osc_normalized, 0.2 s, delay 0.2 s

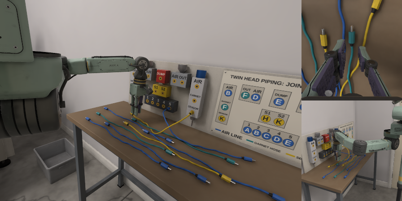R 697 143 68, 0 5 -100, 100 -1 -1, 23. Base. Camera 166 -353 353, 76 58 -29, 63 -77 8

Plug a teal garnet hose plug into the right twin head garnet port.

[0.006, 0.006, -0.097, -0.022, 0.103, 0.000, 0.62, 0.000, 0.000, 0.000]
